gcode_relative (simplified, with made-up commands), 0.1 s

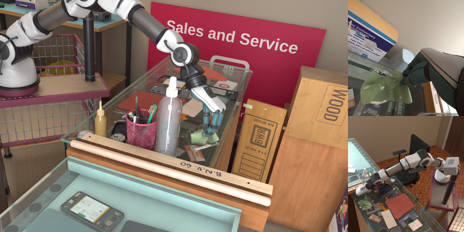R 929 405 956, 12 -11 -99, 87 49 5, 0, tips 15 40 126, 22 52 126, 4 48 127, -13 47 121. Camera 1604 -86 1441, -77 42 -48, 43 90 10

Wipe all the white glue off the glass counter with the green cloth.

G91 G1 X3.8 Y-2.1 Z-6.0 A-0.7 B0.0 C0.0 S0.0
